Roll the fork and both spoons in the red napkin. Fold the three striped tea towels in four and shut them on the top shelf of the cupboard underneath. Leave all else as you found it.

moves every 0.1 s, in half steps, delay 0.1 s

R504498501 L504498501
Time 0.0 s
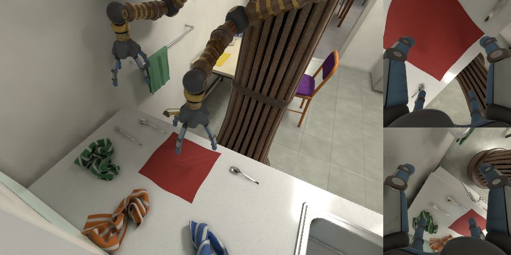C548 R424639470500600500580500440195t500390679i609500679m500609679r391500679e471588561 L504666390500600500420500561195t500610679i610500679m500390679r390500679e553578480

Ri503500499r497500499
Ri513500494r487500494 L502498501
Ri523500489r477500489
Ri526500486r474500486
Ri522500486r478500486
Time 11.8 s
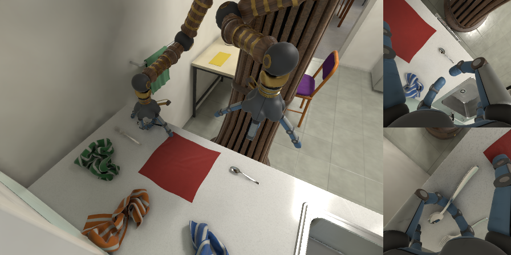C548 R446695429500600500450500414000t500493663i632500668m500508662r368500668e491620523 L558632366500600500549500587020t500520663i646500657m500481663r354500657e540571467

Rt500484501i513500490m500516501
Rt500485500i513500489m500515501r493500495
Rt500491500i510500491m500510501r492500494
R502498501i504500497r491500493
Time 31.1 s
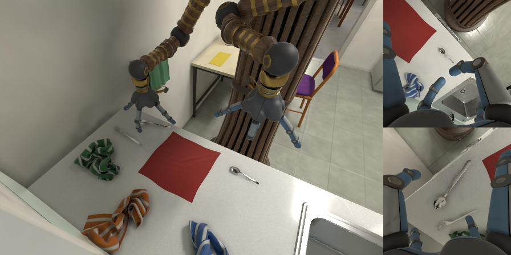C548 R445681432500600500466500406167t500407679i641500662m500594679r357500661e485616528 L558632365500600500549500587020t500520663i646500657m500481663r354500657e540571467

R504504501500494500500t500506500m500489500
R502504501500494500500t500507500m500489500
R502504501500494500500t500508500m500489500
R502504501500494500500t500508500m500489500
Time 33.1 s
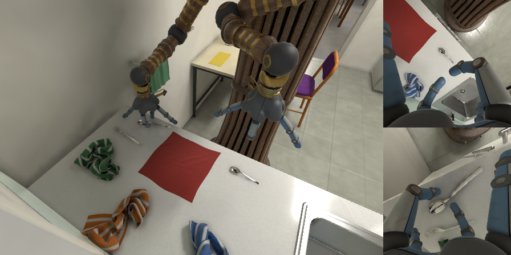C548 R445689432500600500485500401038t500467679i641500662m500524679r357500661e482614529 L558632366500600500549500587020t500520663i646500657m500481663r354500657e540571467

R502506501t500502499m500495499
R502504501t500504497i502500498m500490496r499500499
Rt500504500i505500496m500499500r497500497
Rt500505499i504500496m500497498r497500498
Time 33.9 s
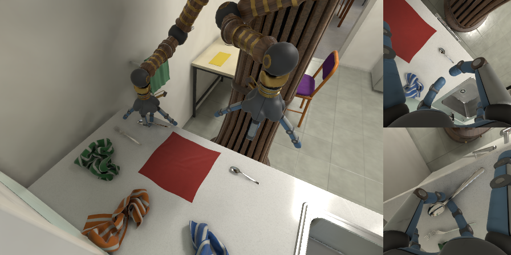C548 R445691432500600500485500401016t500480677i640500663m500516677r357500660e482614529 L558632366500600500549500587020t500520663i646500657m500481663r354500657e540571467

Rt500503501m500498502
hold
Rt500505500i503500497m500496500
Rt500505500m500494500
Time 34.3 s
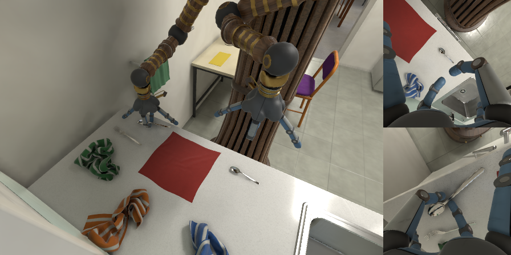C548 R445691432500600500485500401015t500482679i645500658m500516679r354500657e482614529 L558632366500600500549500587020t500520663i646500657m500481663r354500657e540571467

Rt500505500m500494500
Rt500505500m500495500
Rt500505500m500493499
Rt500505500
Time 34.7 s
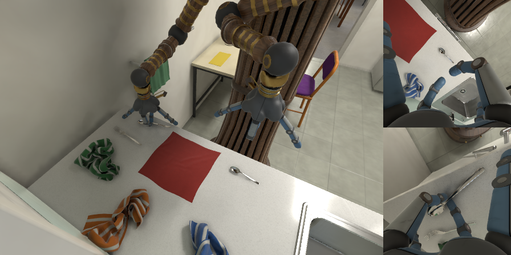C548 R445691432500600500485500401004t500488679i643500660m500511680r354500657e482614529 L558632366500600500549500587020t500520663i646500657m500481663r354500657e540571467

Rt500504497i502500498m500492495r501500501
Rt500508494i499500501m500486491r505500504
Rt500512491i495500504m500481486r509500507
Ri492500506m500484489r508500507
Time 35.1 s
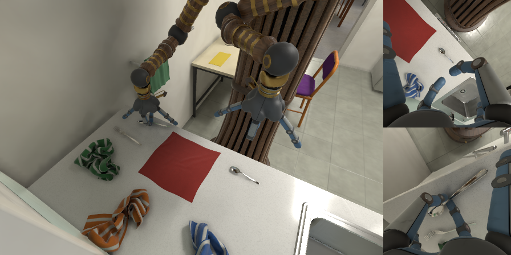C548 R445691432500600500485500401000t500489679i642500661m500508679r355500659e482614529 L558632366500600500549500587020t500520663i646500657m500481663r354500657e540571467

Ri491500507m500488492r508500506
Rt500507496i492500506m500491495r508500506
Ri492500505r508500506
Rt500499502i513500489m500504504r488500490
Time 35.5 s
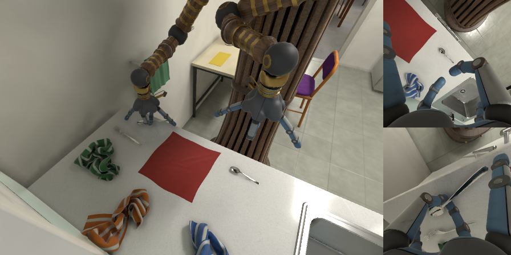C548 R445691432500600500485500401000t500491677i632500669m500503675r367500668e482614529 L558632366500600500549500587020t500520663i646500657m500481663r354500657e540571467

Rt500499501i515500488m500503502r487500489
Rt500504497i510500492m501496497r492500493
Rt500512493i496500503m501485490r505500504
Rt500512493m500484490
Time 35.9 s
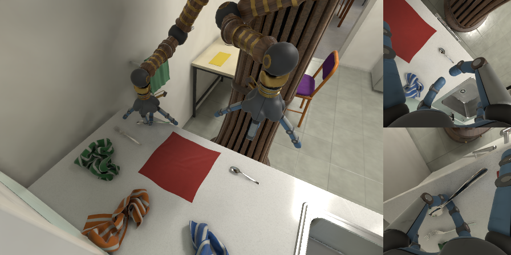C548 R445691432500600500485500401000t500492677i642500661m500504676r357500660e482614529 L558632366500600500549500587020t500520663i646500657m500481663r354500657e540571467

R503492499i492500506m500488493r508500506
R503484499i492500506r508500506e490494503
R504482501i492500505r508500505
R504482501i492500505r508500505
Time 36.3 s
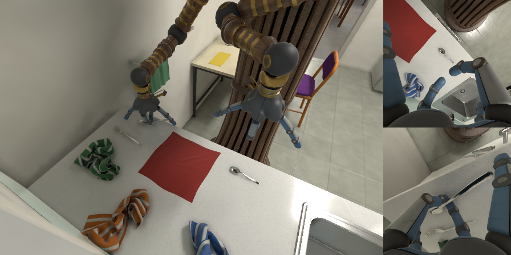C548 R445689432500600500485500401000t500492678i633500668m500502676r367500668e482614530 L558632365500600500549500587020t500520663i646500657m500481663r354500657e540571467

R502482501i492500505r508500505
R502482501i492500505r508500505
R504482500t500507496i492500504m500493495r508500504
R504484500t500504498i495500502m500497498r505500502
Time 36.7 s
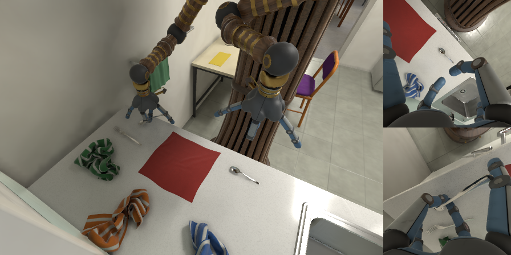C548 R445686432500600500485500401000t500491678i623500674m500503676r377500674e481613530 L558632366500600500549500587020t500520663i646500657m500481663r354500657e540571467

R502490501
Ri498500501r502500501
hold
Rt500505497i499500500r501500500
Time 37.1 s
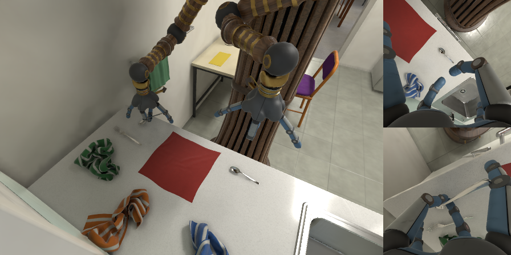C548 R445684432500600500485500401000t500491678i619500676m500504677r381500676e480613530 L558632365500600500549500587020t500520663i646500657m500481663r354500657e540571467

hold
R504506500
R504516500
R504520501r499500500
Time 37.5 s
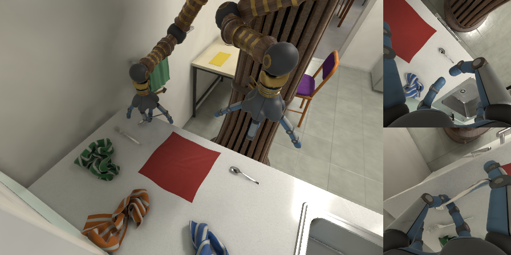C548 R445685432500600500485500401000t500491678i618500676m501504677r382500676e481613530 L558632366500600500549500587020t500520663i646500657m500481663r354500657e540571467

R502518501
R502518501
R504516501
R504510501m499494497r501500500
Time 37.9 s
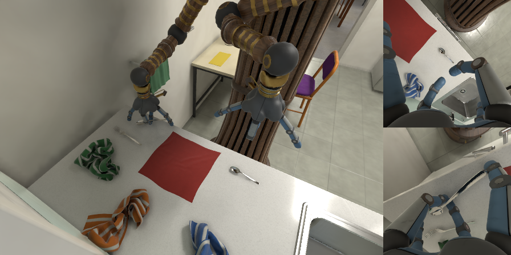C548 R445690432500600500485500401000t500491678i618500675m501504677r381500676e482614529 L558632365500600500549500587020t500520663i646500657m500481663r354500657e540571467

Ri499500501r502500501
Rt500505497i498500501m500493496r502500501
Rr502500501
Rm500493496
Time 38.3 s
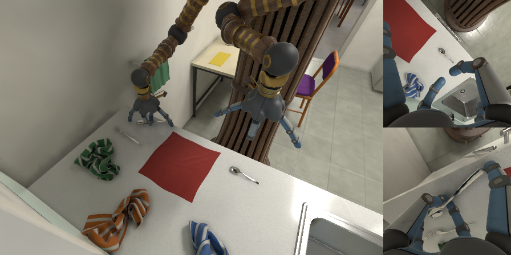C548 R445691432500600500485500401000t500491678i618500676m500504677r382500676e482614529 L558632366500600500549500587020t500520663i646500657m500481663r354500657e540571467

Rt500501499i507500497m500499498r493500497
Rt500493500i517500491m500509500r481500489
Rt500489501i523500487m500516502r480500488
Rt500490501i516500489r484500489
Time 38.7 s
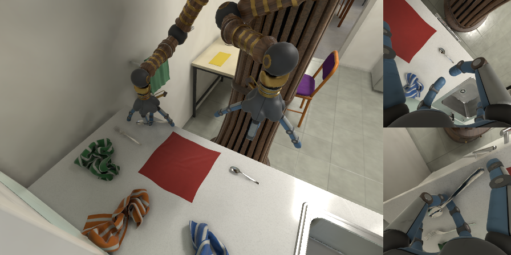C548 R445691432500600500485500401000t500490678i623500674m500506677r376500674e482614530 L558632366500600500549500587020t500520663i646500657m500481663r354500657e540571467

Ri515500489r485500489
R503498499i509500492
hold
hold
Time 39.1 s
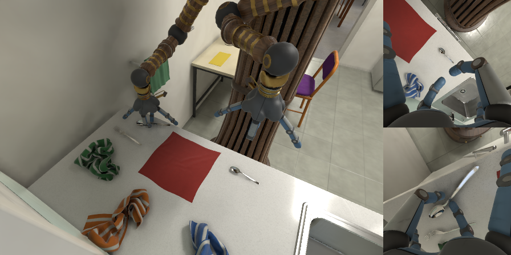C548 R445691432500600500485500401021t500480679i644500659m500520679r355500659e482614529 L558632366500600500549500587020t500520663i646500657m500481663r354500657e540571467

hold
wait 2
R500498500500494500500
R497496497500488500500
R497496497500486500500
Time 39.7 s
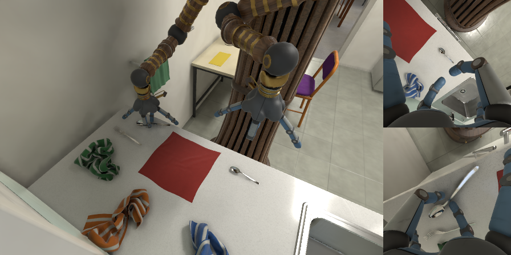C548 R445691432500600500487500401021t500480679i646500657m500520679r354500658e481614529 L558632366500600500549500587020t500520663i646500657m500481663r354500657e540571467

R497498497500486500500
hold
hold
hold
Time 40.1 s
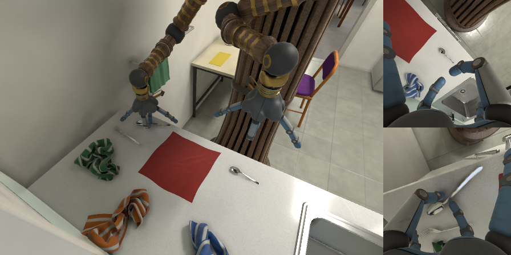C548 R443691431500600500496500400021t500480679i646500657m500520679r354500658e479612529 L558632365500600500549500587020t500520663i646500657m500481663r354500657e540571467

Rt500505500m500495500
hold
Rt500505500m500494500
Rt500505500m500494500
Rt500505500m500494500
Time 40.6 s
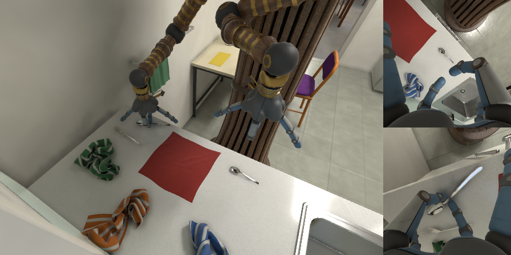C548 R444691431500600500496500400012t500484679i646500657m500516679r354500658e479612529 L558632366500600500549500587020t500520663i646500657m500481663r354500657e540571467

Rt500505500m500494500
Rt500506500m500493499
Rt500502499m500496498
Rt500504497i498500502m500492495r503500502
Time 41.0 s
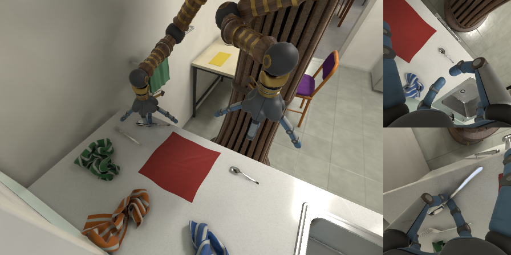C548 R444691431500600500495500400003t500489680i646500657m500511681r354500658e479612529 L558632366500600500549500587020t500520663i646500657m500481663r354500657e540571467

Rt500505495i494500505m500490493r507500506
Rt500507496i492500506m500490495r508500506
Ri492500506r508500506
Ri492500506r508500506
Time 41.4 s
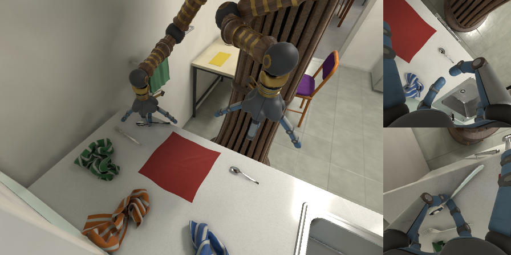C548 R444691431500600500495500400000t500491678i641500661m501507678r360500662e479612529 L558632365500600500549500587020t500520663i646500657m500481663r354500657e540571467

Ri493500505r508500505
Ri493500505r508500505
Ri493500505r508500505
Ri493500504r508500504
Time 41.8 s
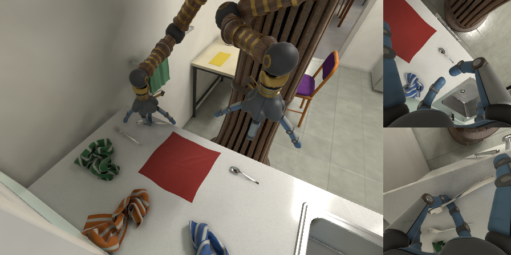C548 R444691431500600500495500400000t500492678i632500667m501506678r370500669e479612529 L558632366500600500549500587020t500520663i646500657m500481663r354500657e540571467

Rt500502498i497500502m499496497r504500502
Rt500496500i507500496m499504499r492500495
Rt500489501i514500491m500513501r481500488
Rt500487501i515500489m500515501
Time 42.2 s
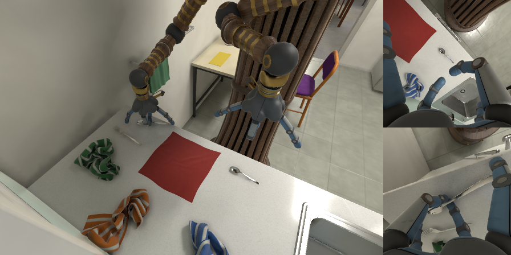C548 R444691431500600500495500400000t500491678i629500670m500506677r375500672e479612529 L558632366500600500549500587020t500520663i646500657m500481663r354500657e540571467

Ri512500490r487500490
Rm500507501
hold
hold
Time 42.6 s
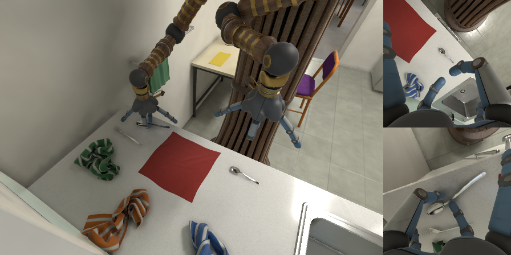C548 R444691431500600500495500400023t500478679i644500659m500520678r356500659e479612529 L558632366500600500549500587020t500520663i646500657m500481663r354500657e540571467

Rr499500499
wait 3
R509488499
R515478499
R526472499
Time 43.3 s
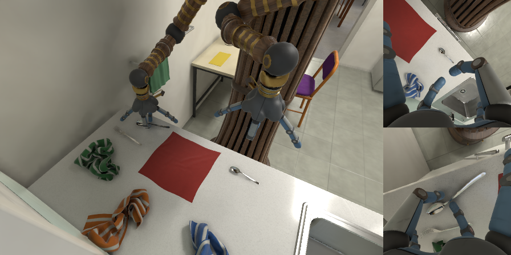C548 R444690431500600500495500400024t500478679i646500657m500521679r354500657e479612529 L558632366500600500549500587020t500520663i646500657m500481663r354500657e540571467

R534472500
R537476499
R535482498
R526486499500498500500
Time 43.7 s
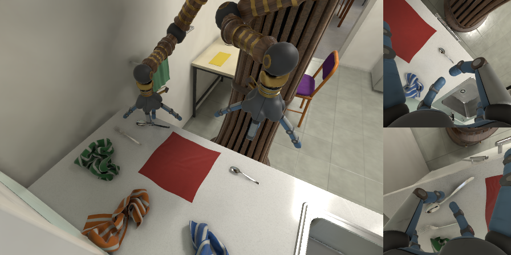C548 R450685431500600500495500400024t500478679i646500657m500521679r354500657e480613531 L558632366500600500549500587020t500520663i646500657m500481663r354500657e540571467

R517490500
R508496501500500500500
R504498500
hold
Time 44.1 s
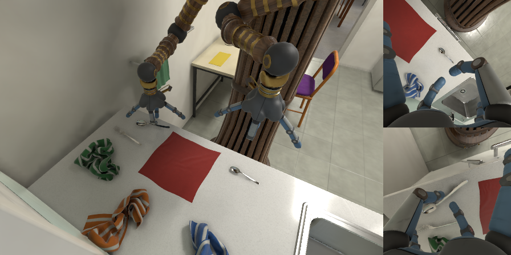C548 R454683431500600500496500400024t500478679i646500657m500521679r354500657e481613531 L558632365500600500549500587020t500520663i646500657m500481663r354500657e540571467

hold
Rm500501501
Rt500488505m500513505
Rt500459509m500541509
Rt500437506m500568504
Rt500428496m500574496
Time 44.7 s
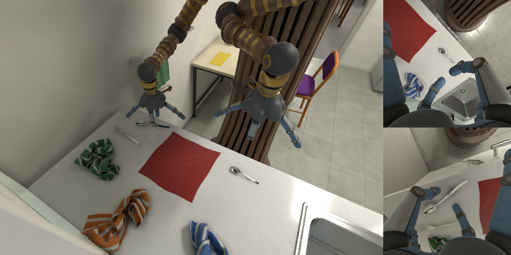C548 R454683431500600500496500400072t500453686i646500657m500544686r354500657e481613531 L558632366500600500549500587020t500520663i646500657m500481663r354500657e540571467

Rt500453492m500554491
Rt500473492
hold
hold
